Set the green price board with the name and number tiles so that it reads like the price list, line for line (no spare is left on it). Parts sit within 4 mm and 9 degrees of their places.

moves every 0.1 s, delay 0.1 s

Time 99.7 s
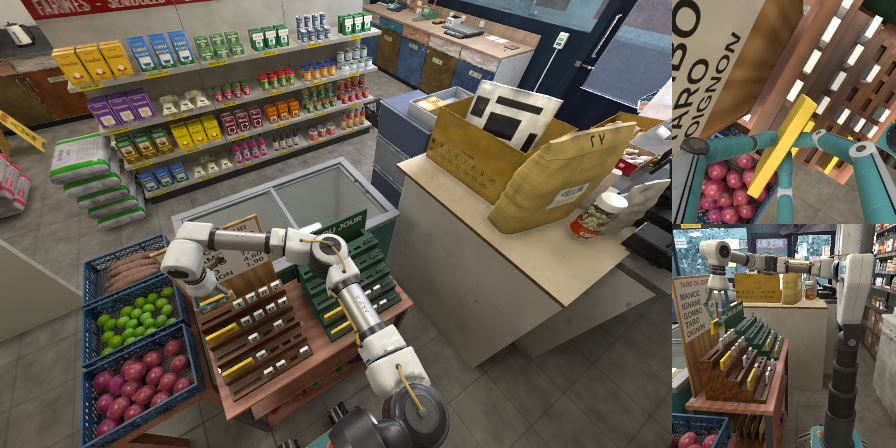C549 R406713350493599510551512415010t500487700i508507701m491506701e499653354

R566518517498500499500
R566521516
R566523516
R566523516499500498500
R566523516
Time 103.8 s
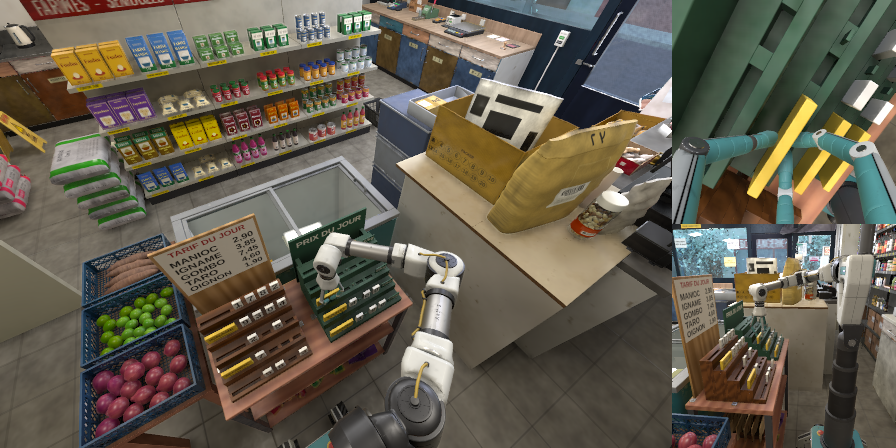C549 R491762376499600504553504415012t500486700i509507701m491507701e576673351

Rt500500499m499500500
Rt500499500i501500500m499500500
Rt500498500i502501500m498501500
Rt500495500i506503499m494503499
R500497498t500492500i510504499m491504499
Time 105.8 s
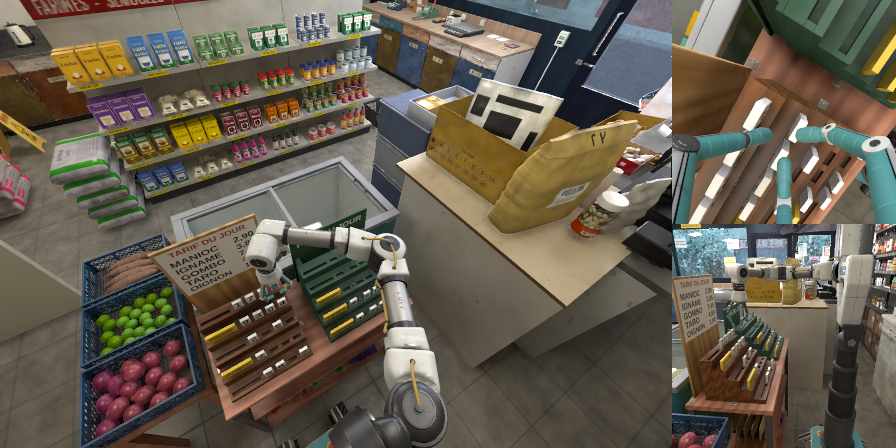C549 R440732367495600509551510415028t500480700i518510700m482510700e535664361

R436494491502501502500
R452511490
R470524491
R486530494
R494528497501500501500
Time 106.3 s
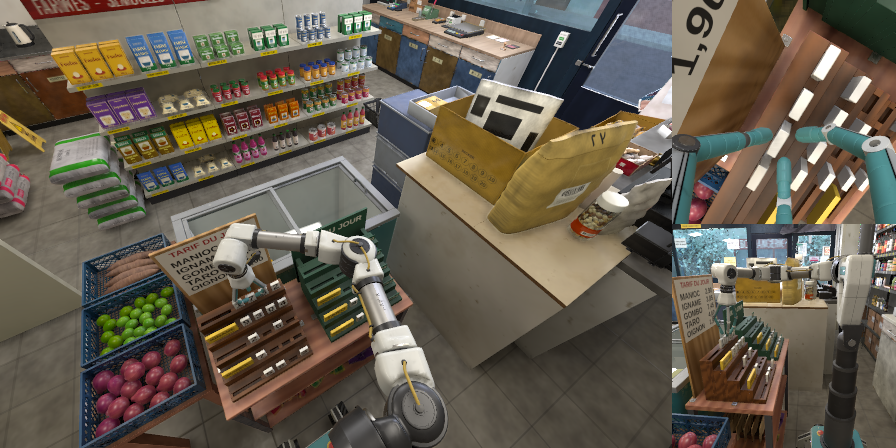C549 R420735364494599510551512415028t500480700i518510700m482510700e514665358

R498518498
R499510498
hold
hold
hold
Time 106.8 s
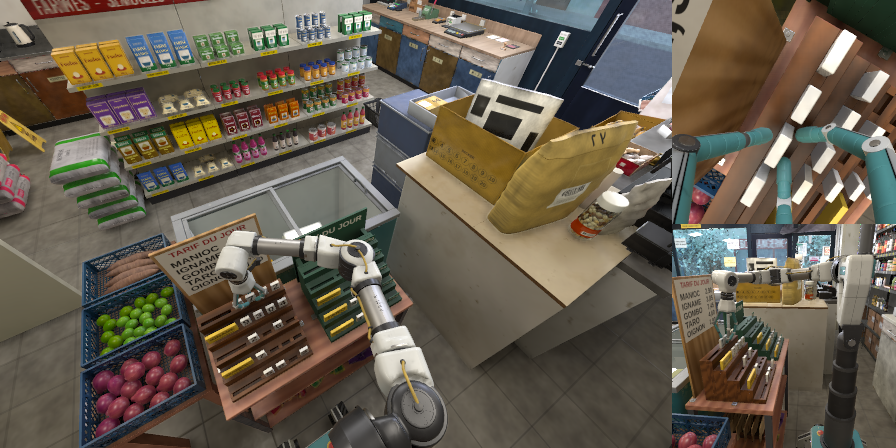C549 R420740364493599511550513415028t500480700i518510700m482510700e514668358

hold
Rt500509500i490494500m510494500
hold
Rt500507500
Rt500507499i493495499m507495499
Rt500511498i490493497m510493497
Rt500513496i488491495m513491495
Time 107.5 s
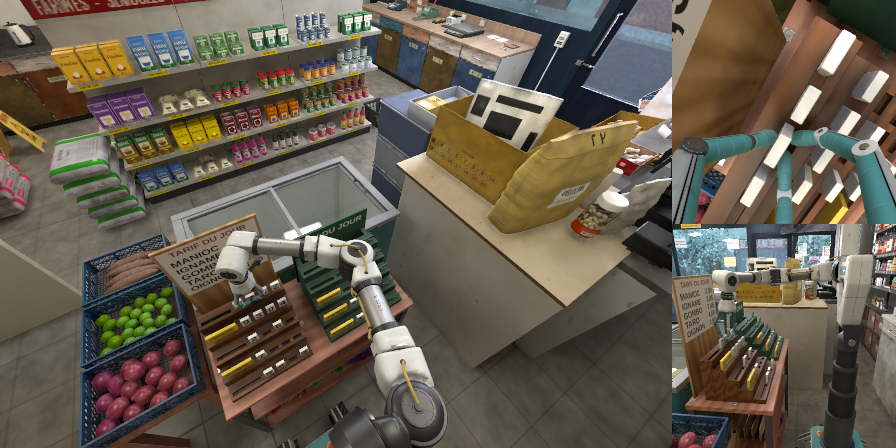C549 R420740364493599511551513415013t500486701i510507701m490507701e514668358

Rt500516495i487489494m515489494
Rt500517494i487488494m514488493
Rt500517493i488487493m513487493
hold
hold
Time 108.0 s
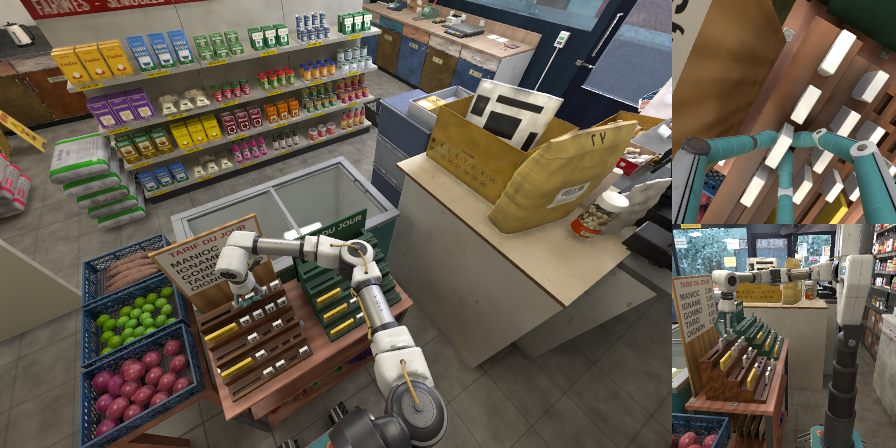C549 R420740364493599511551513415010t500487700i509506701m492507700e513668358

hold
R500491498
R500482498
R501468497
R504457494
R510448488
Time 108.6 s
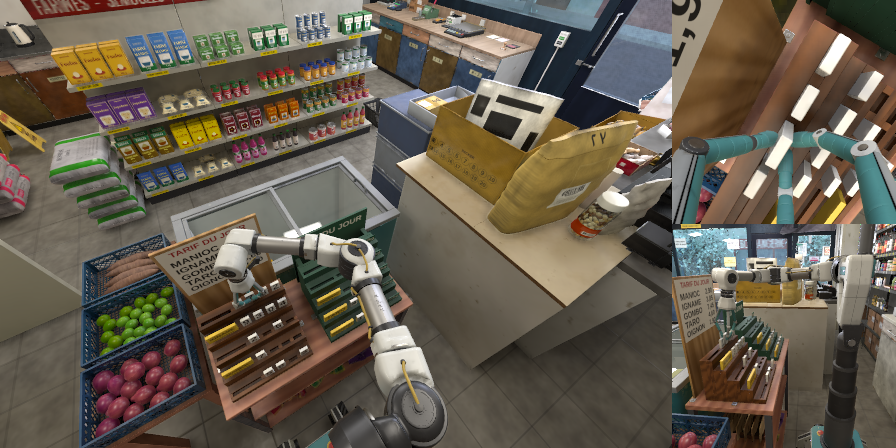C549 R420734364493599511551513415010t500487700i509506700m492506700e514664358

R518442484499500499500
R527441489
R536445499
R547463508499500499500
R557483513
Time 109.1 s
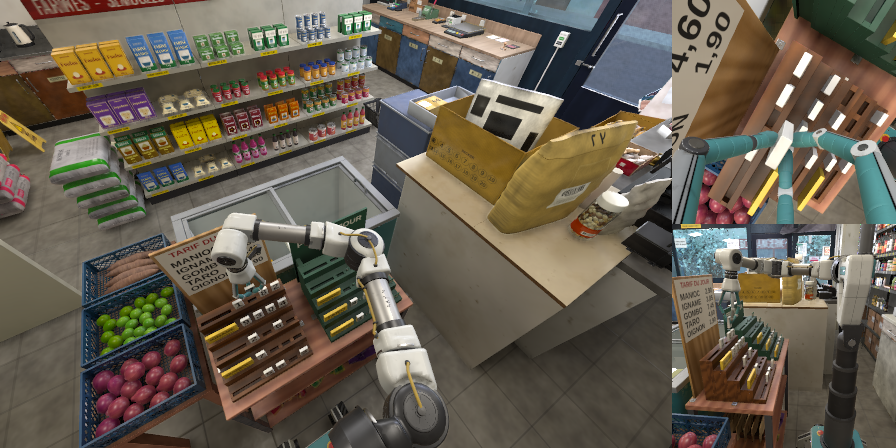C549 R427715361493599511551512415010t500487700i509506700m492506700e520656360

R564501514498500499500
R567511515
R568515515498500499500e569507497
R568516515
R568516514499500498500
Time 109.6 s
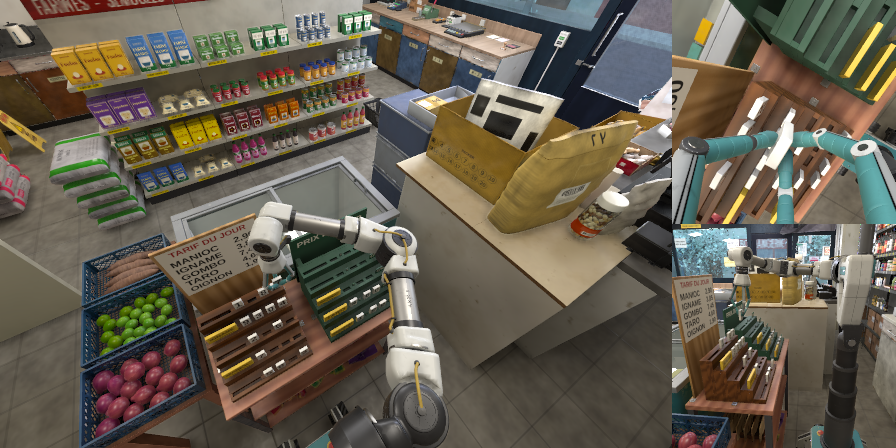C549 R454714367494599509551511414010t500487700i509506700m492506700e549657360

R567516514499500498500
R567517514498500498500
R567517514
R568517515
R568517515499500499500
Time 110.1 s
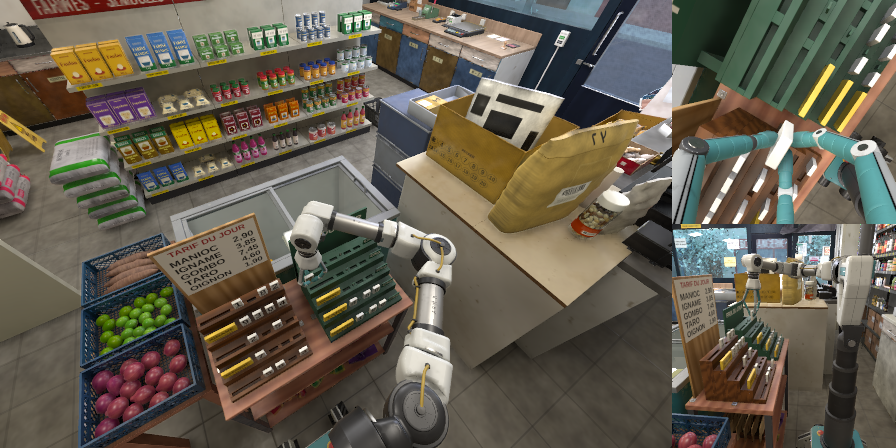C549 R481720374495600507551508414010t500487700i509506700m492506700e573660353

R567519514499500499500
R564523514499500499500
R556534512499500498500
R545544512e533506477
R528550514499500499500
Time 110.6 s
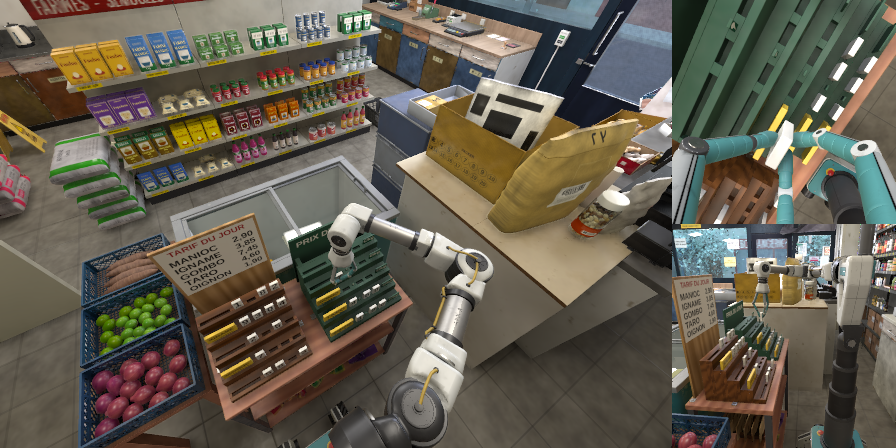C549 R505731380496600505551506414010t500487700i509506700m492506700e591663343

R513550518
R502547516
R498541513
R498534507
R499526502
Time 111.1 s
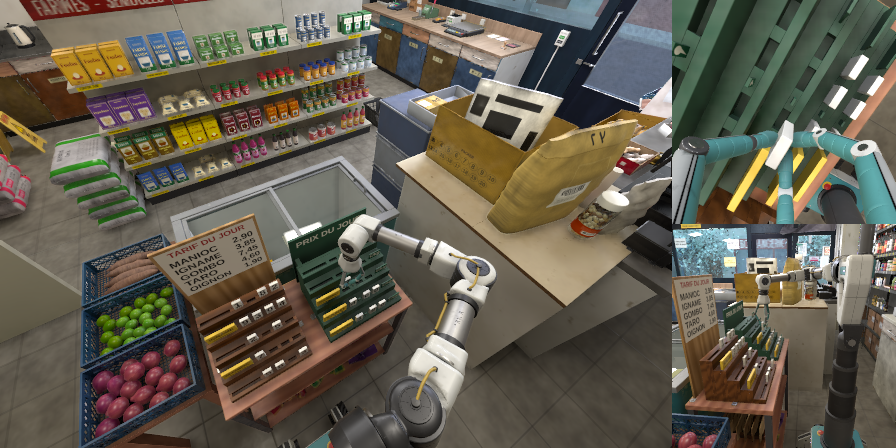C549 R510751386497600504551505414010t500487700i509506700m492506700e590668343

R499516499
hold
hold
hold
hold
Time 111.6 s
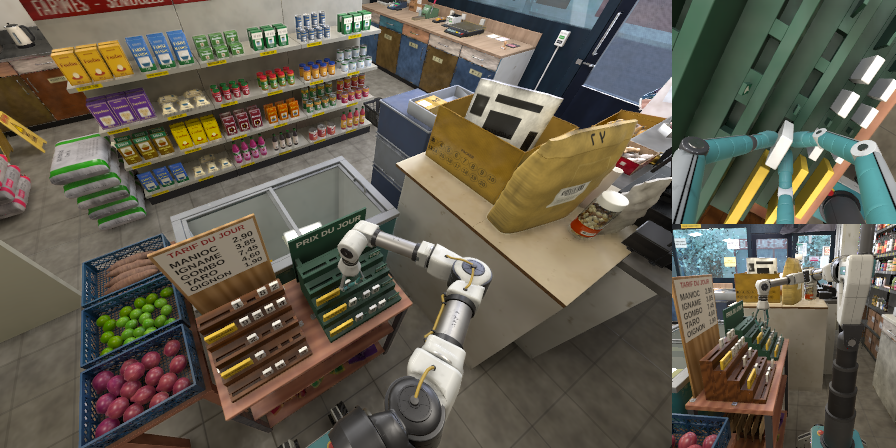C549 R510756387497600504551505414010t500487700i509506700m492506700e590669343

R500502499501501501500
R500505499501501502500
R500506499501501502500
R500505498
R500504498
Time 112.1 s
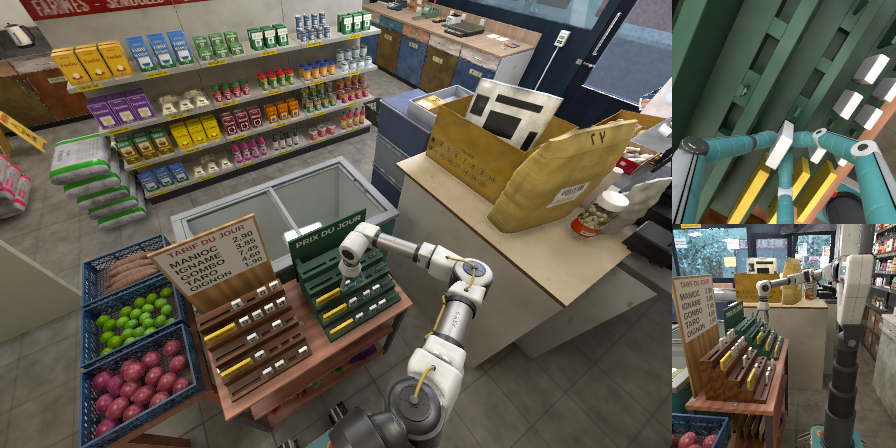C549 R510758387495600505550507414010t500487700i509506700m492506700e591669342

R500503498
R499505499
R499506499
R499507499
R500507498
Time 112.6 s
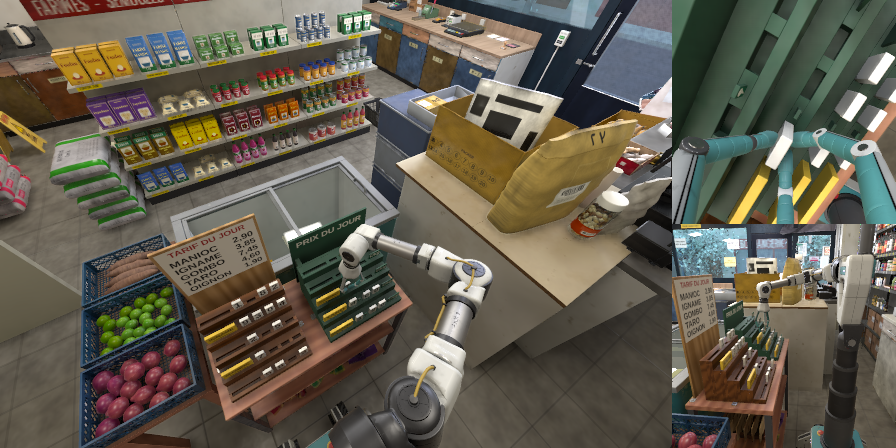C549 R510760387495600505550507414010t500487700i509506700m492506700e591670342

R500505498
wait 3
Rt500502500i499499500m500498500
Rt500501500m500499500
Rt500500499i500500499m500500499
Rt500500499i501500499m500500499
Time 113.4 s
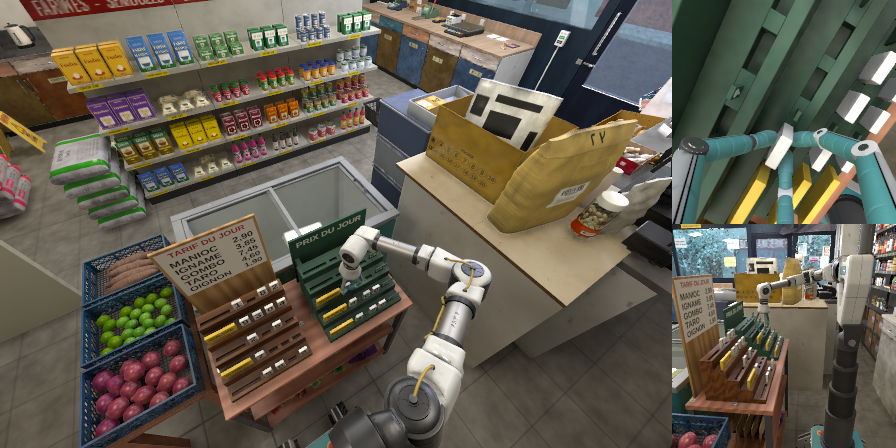C549 R510762387495600505550507414013t500485700i510507700m491508700e590671343

Rt500499500m499500500
Rt500498500i502501500m498501500
Rt500495500i506503500m494503500
R499497499t500493500i508503500m491503500
R499489499t500496500i505502500m494502500
R498478498t500500499
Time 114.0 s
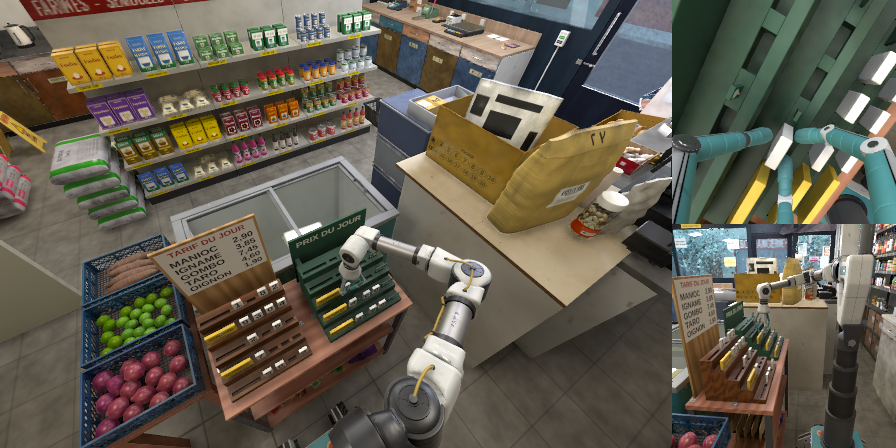C549 R510762387495600505550507414028t500479700i517510700m483511700e590671342

R493466494t500501500
R485458489501500500500m500499499
R470459482e489490509
R456466476501500500500
R444475474501500500500
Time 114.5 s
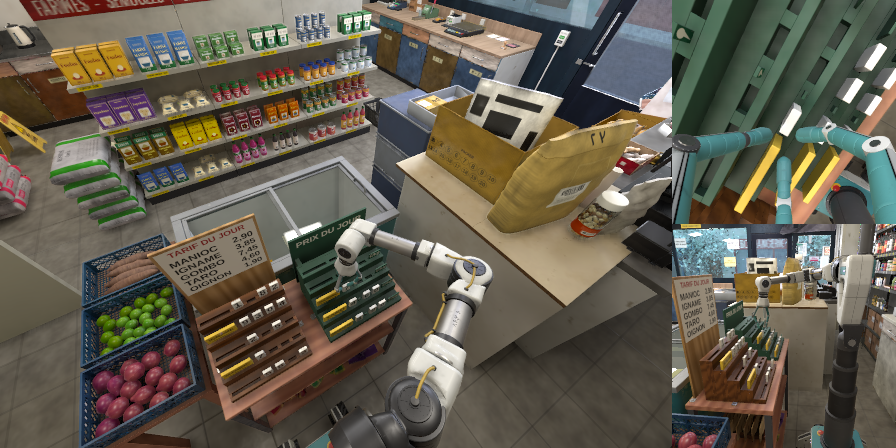C549 R504749384494600506550508414028t500480700i518511700m483510699e589668343

R438481475502500500500
R435484476
R434485476502499501500
R433486476502499501500
R433486477e446499519
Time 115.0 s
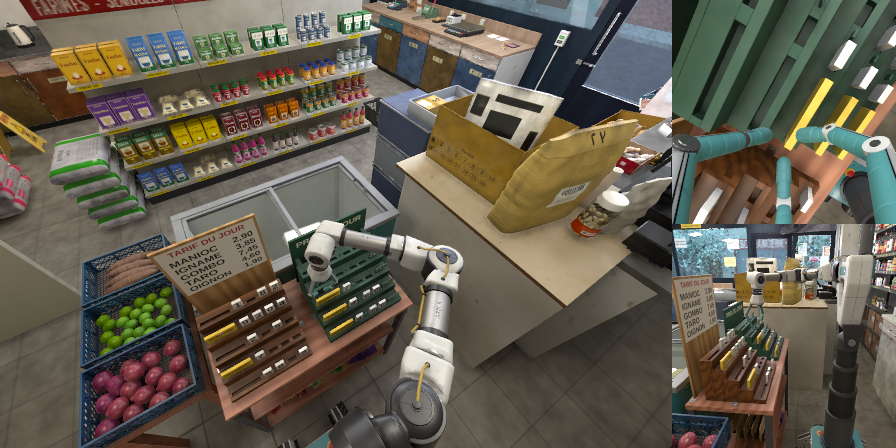C549 R480742374494600508550510414028t500480700i518511700m483510699e573668352

R433486479502500501500e442497517
R434489481
R439498481502499500500
R446508483
R462520486
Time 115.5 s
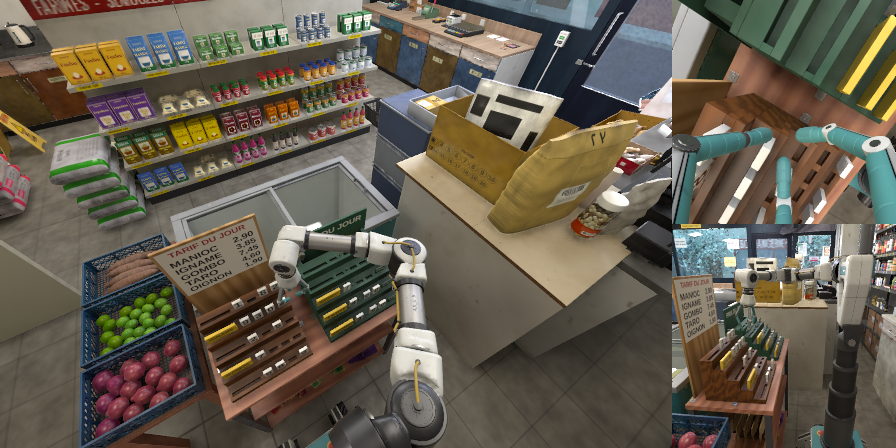C549 R455739367494599510551512415028t500480700i518511700m483510699e550667359

R477528490501500501500
R490530494
R496526496
R499517498
R499509498
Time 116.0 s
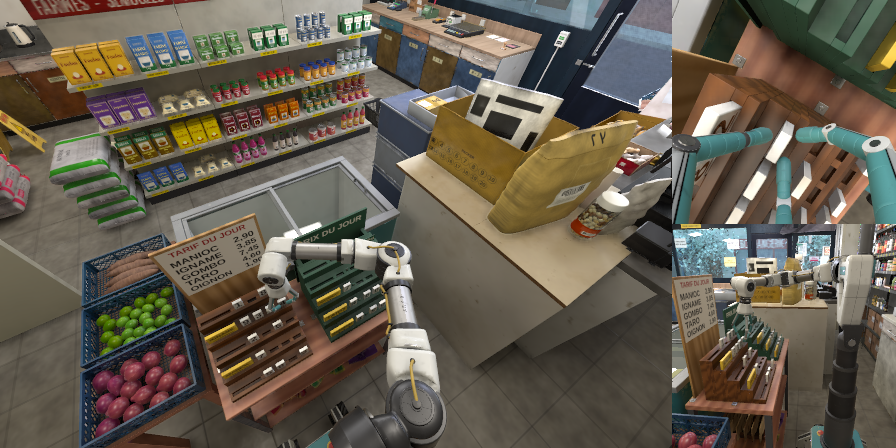C549 R447750365493599511551513415028t500480700i518511700m483510699e541673360

hold
hold
hold
hold
Rt500510500i490494500m509495501
hold
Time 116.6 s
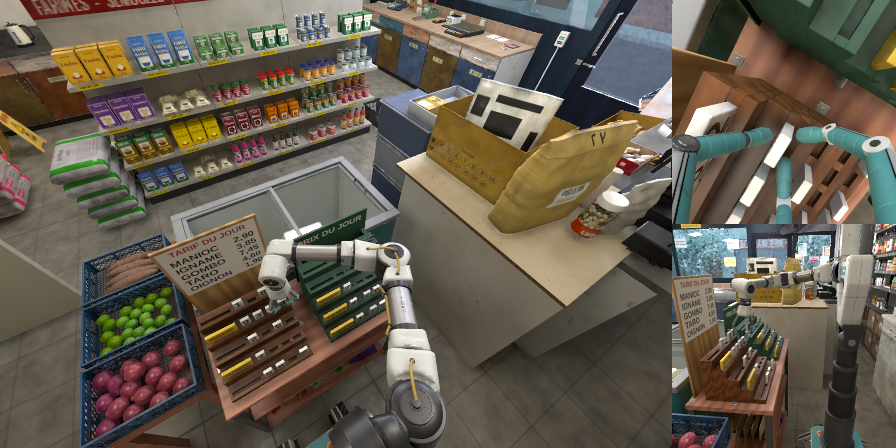C549 R447751364493599511551513415027t500480700i517510700m483510699e541674360

Rm508495500
Rt500506498i493495498m508495498
Rt500509497i490492496m511492496
Rt500512496i488490495m514490495
Rt500514495i486488494m515488493
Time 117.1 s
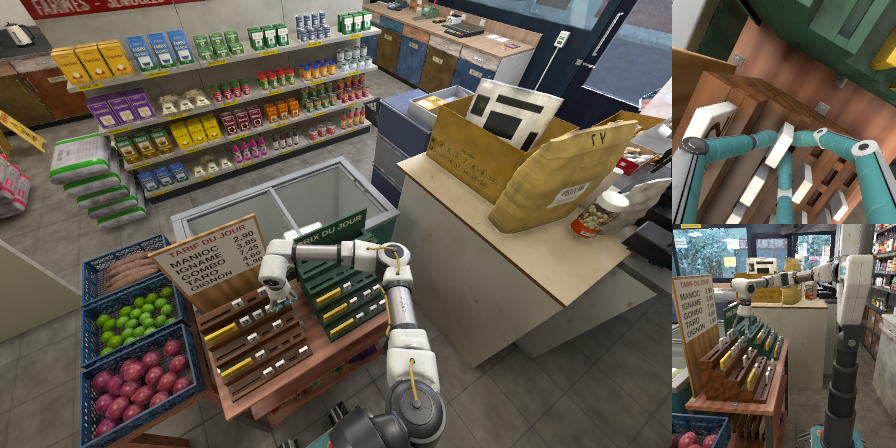C549 R447751364493599511551513415012t500486700i510507700m490507701e541674360

Rt500517494i486487493m515488493
Rt500518494i486486493m513487493
hold
hold
R500490499
R500480499
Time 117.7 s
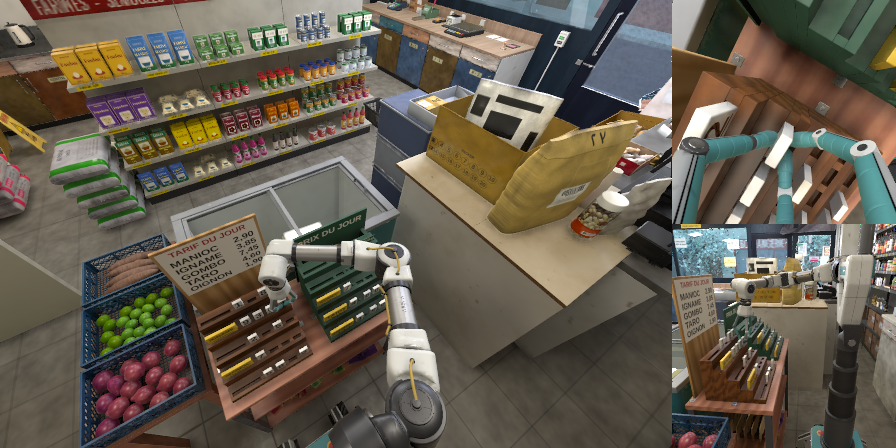C549 R447751364493599511551513415010t500487700i509506700m492506700e540674360

R504465500
R510455501
R527455505499500499500
R545463511
R559478517
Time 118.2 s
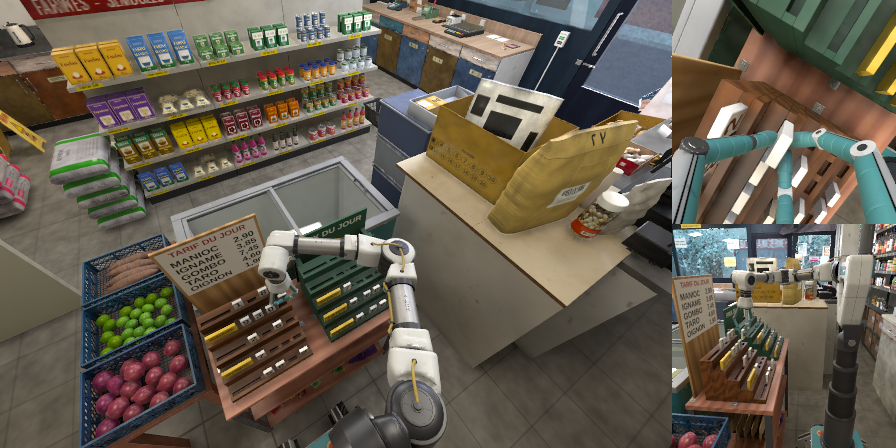C549 R452738366493599511551513415010t500487700i508506700m492506700e548667360

R567492522498500499500e565493487
R570502525e565496483
R571507526498500499500e562496480
R570508526498500499500
R570508526498500498500
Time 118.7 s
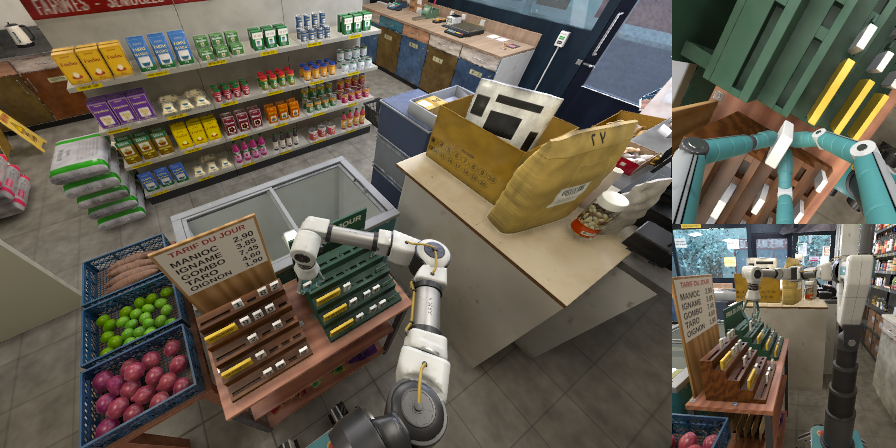C549 R478736375494599509551510415010t500487700i508506700m492506700e572665354

R571508526
R571509526
R571509526499500499500
R569510525499500499500
R563515525
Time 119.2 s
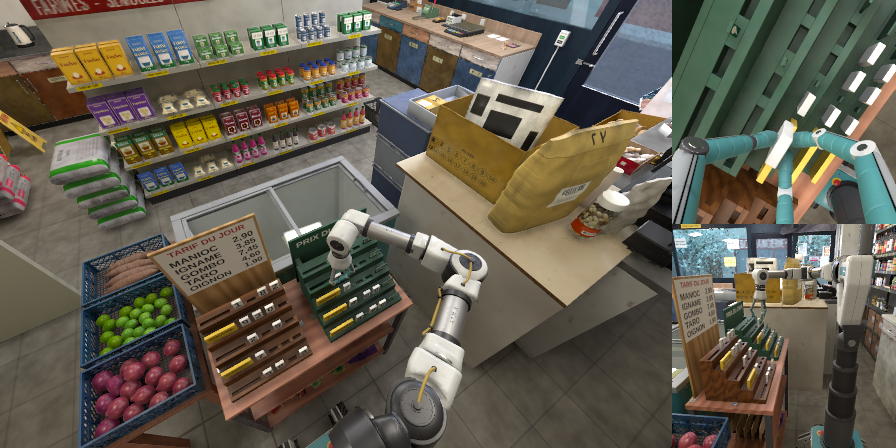C549 R503739385495600507551508414010t500487700i508506700m492506700e588664345

R554521525499500499500
R540529520
R525533514
R513532507
R505526503
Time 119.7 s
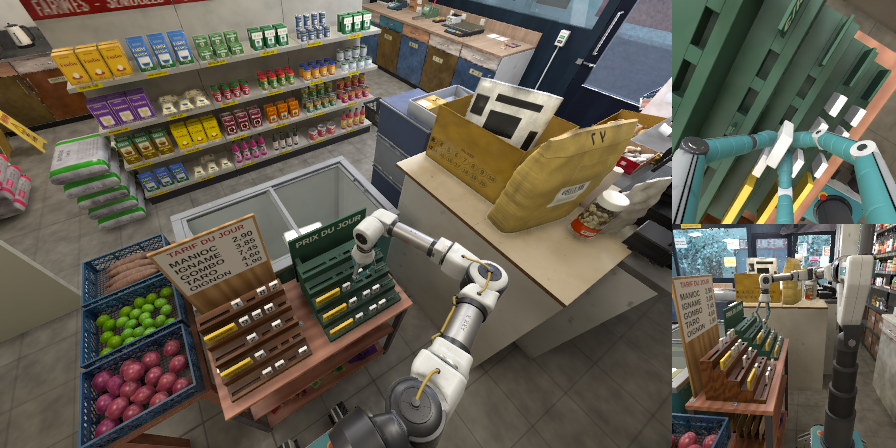C549 R523748394496600505551506414010t500487700i508506700m492506700e596665338

R501517500
hold
R500503498
hold
R500499498
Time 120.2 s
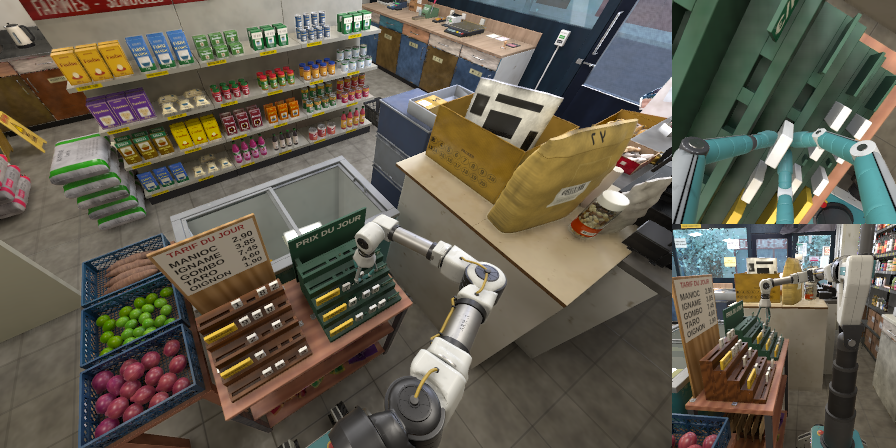C549 R524756395497600505551506414010t500487700i508506700m492506700e596667338

hold
hold
hold
hold
R499497498
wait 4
R500502498501500500500e502495498
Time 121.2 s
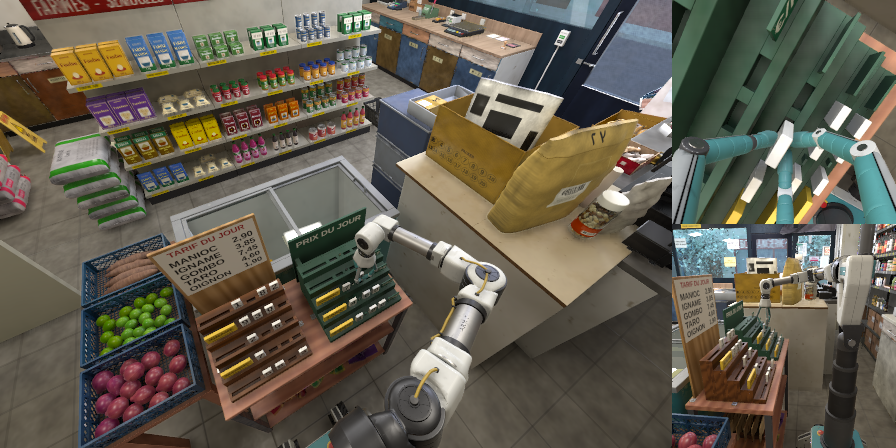C549 R524755395497600505551506414010t500487700i508506700m492506700e596667338

R500506498502501501500
R500507498
R500506498
R500504498
R499504498
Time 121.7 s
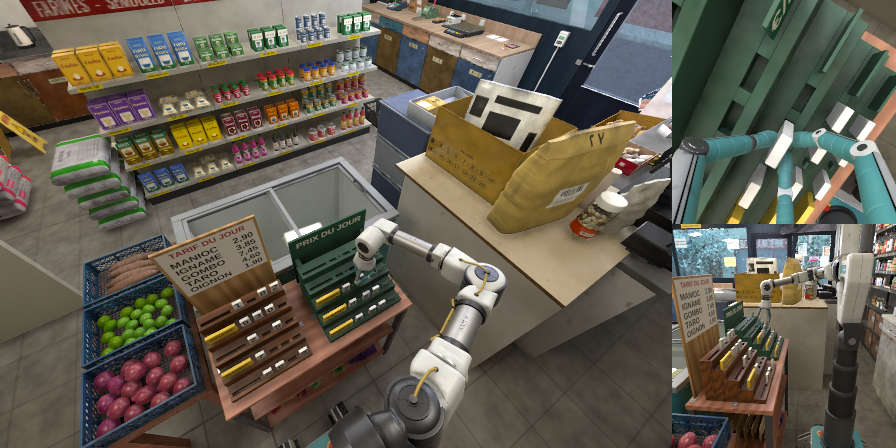C549 R524760395496600507550508414010t500487700i508506700m492506700e597668338

R499505498
R499506499
R500507499
R500507499
hold
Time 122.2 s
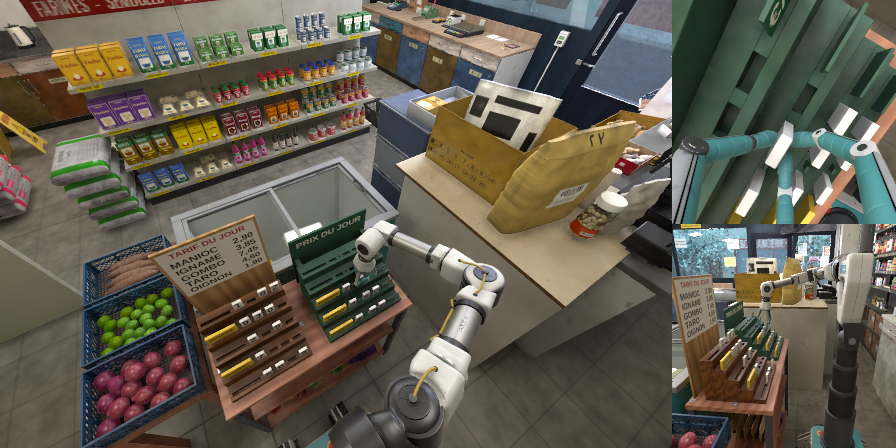C549 R524762395496600507550508414010t500487700i508506700m492506700e596669338

hold
hold
R499499498
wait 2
Rt500501500i499499500m500499500
Rt500499500i500500501m500500501
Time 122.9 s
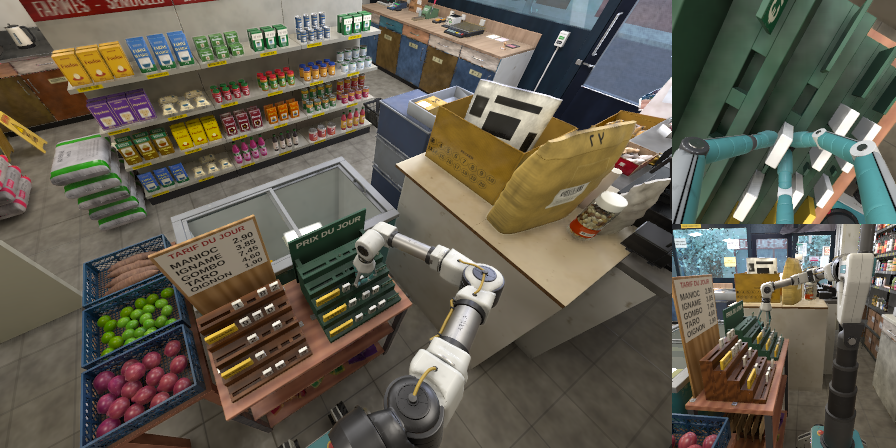C549 R524764395496600507550508414010t500487700i509506700m492506700e596669338

Ri501500500m499500500
Rt500499499i501500499m499500499
Rt500499499i502501499m498501499
Rt500498500m498501500
Rt500493500i508504500m492504500
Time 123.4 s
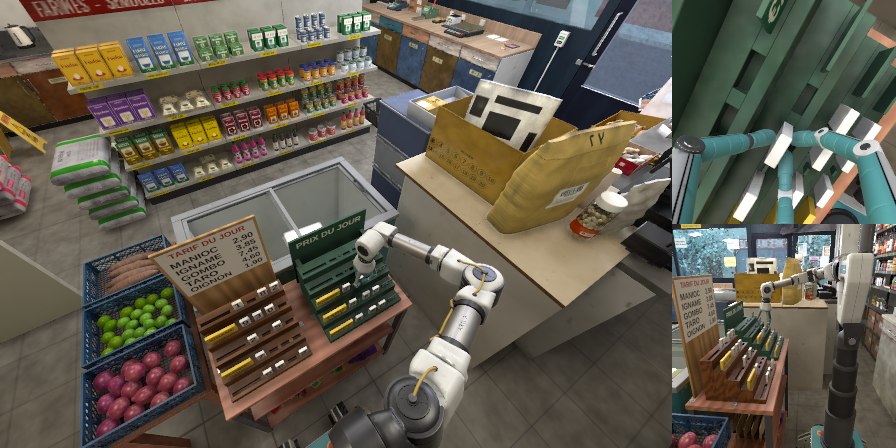C549 R524764395496600507550508414017t500483700i511508700m489508700e596669338

R500496499t500495500m493503500
R500487499t500498499i505502499m495502499
R498477497
R490467490t500501500
R480464479m500499500
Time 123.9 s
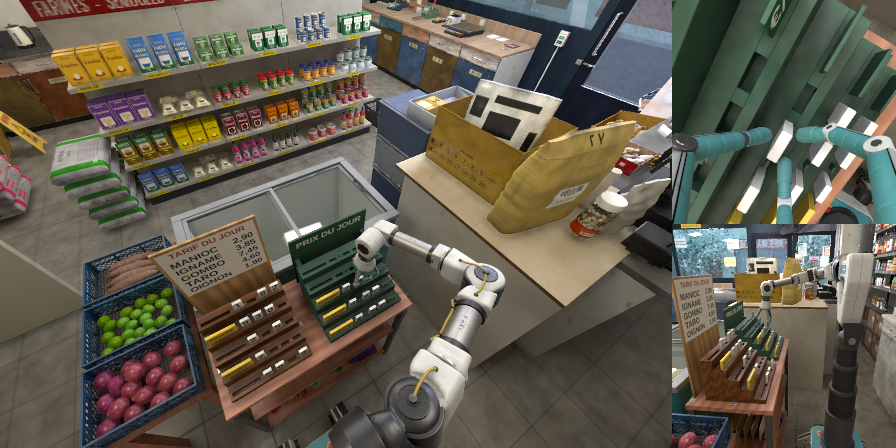C549 R524760395496600507550508414029t500479699i518511699m483511699e597668338

R468474465
R459487454
R453500448501500500500
R450507445
R448510445e478509516
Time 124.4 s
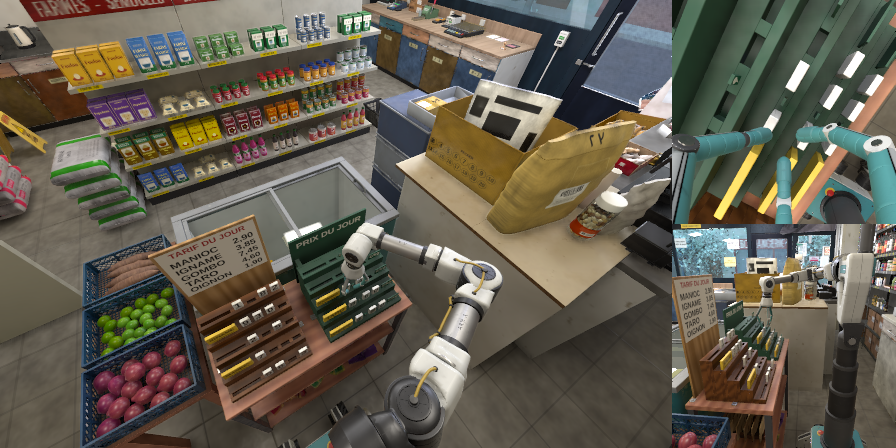C549 R508753379496600508550509414028t500479700i518511699m483510699e593668341

R447510445e472509519
R447511446500499501500
R447511445501499501500
R447511445
R447511445
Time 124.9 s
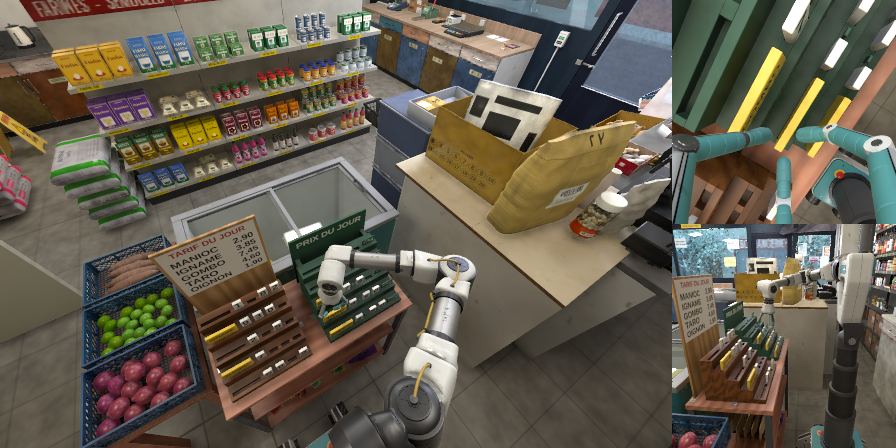C549 R490758360495599509551510414028t500479700i518511699m483510699e582672347

R447511445
R447511445500500501500e443520516
R447511446501500501500e439519514
R446511446e436519511
R446511445e433521507
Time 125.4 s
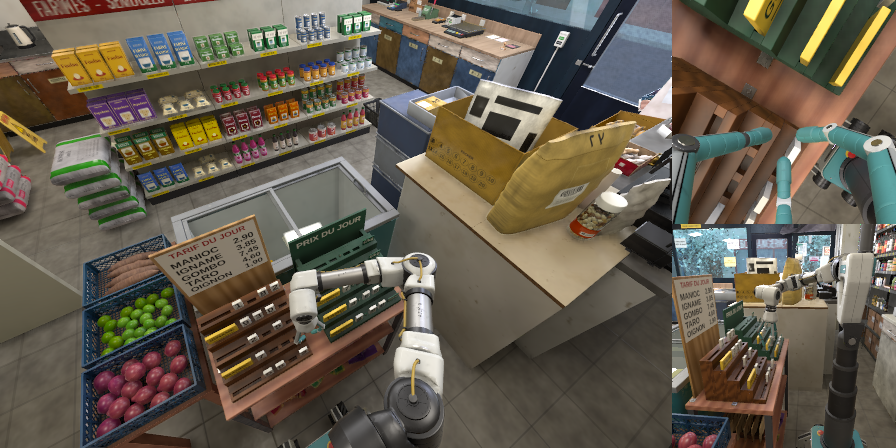C549 R469763339495599510551511415028t500479700i518511699m483510699e560680355

R446511446501500501500e431522502
R447512446e430523497
R446513449e431523492
R448519456e436523488
R452526464
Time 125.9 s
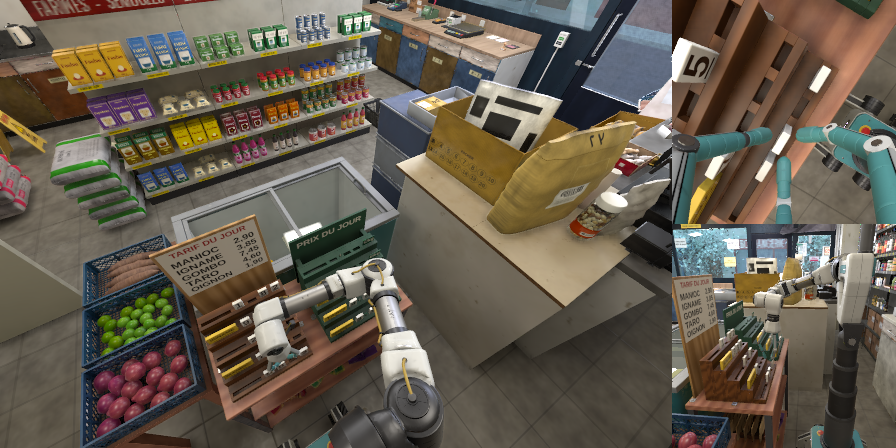C549 R446769317494599510551512415028t500479700i518511699m483510699e526691355

R464534475501500501500
R477538484
R488535492
R496530496
R498519498
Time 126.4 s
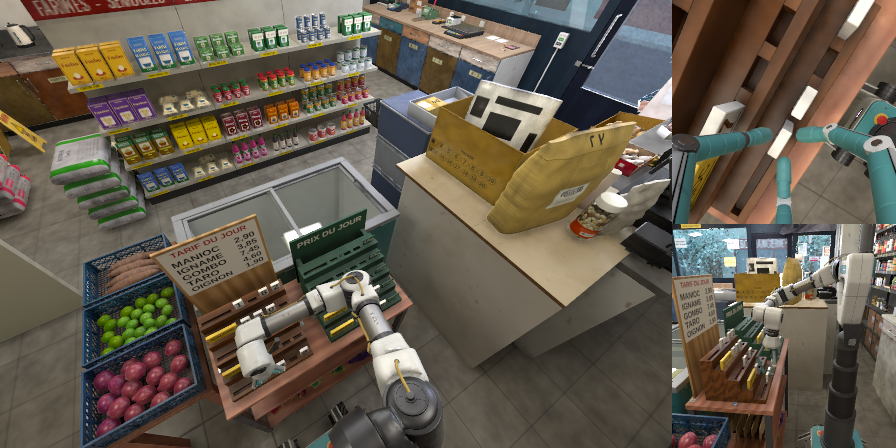C549 R437781311494599511550513415028t500479700i518511699m483510699e516698351

hold
R500503499
hold
R500500499
hold
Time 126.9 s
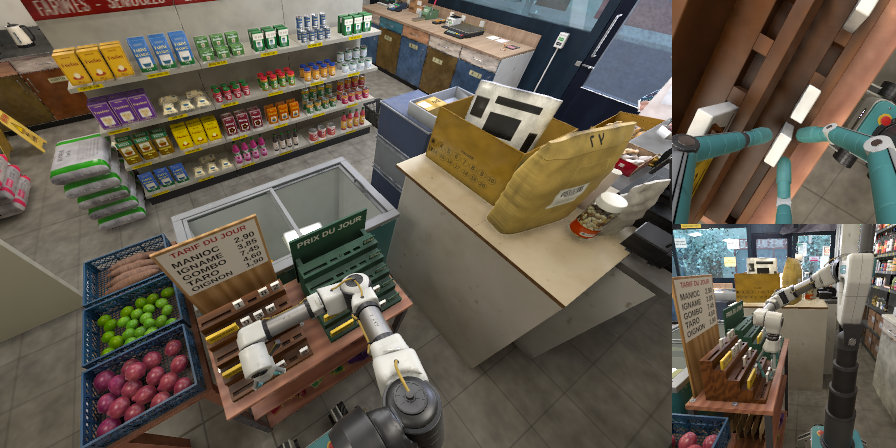C549 R437785311493599511550513415028t500479700i518511699m483510699e516700350

Rt500510500i491494500m510495500
hold
Ri491495500m508496500
Rt500506499i491495499m506495499
Rt500510498i489493499m509492498
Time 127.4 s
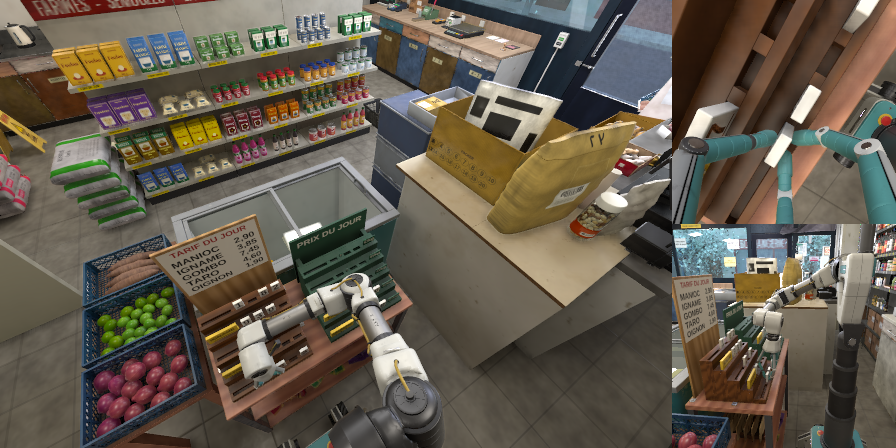C549 R437785311493599511550513415013t500486701i510507700m490507700e516700350

Rt500513497i489491498m511490497
Rt500515495i489489496m512489495
Rt500517493i489488494m512487493
Ri492489495m511487494
hold
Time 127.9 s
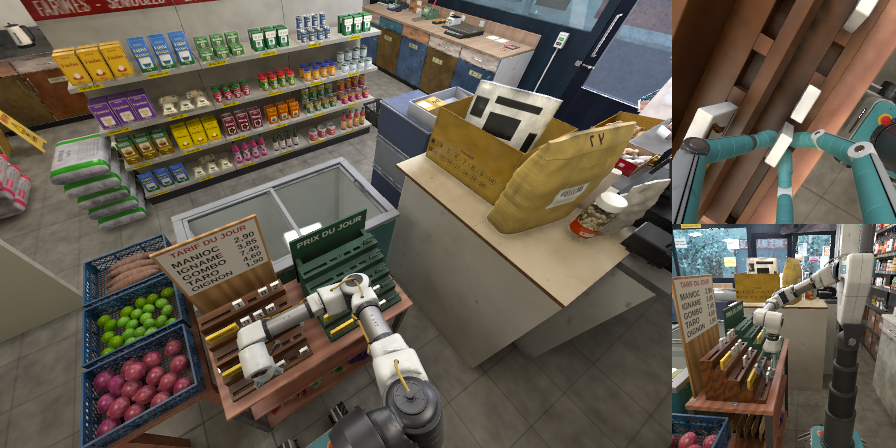C549 R437785311493599511551513415010t500487700i508506701m492506701e516700350

hold
hold
hold
R500500499
hold
R500501500
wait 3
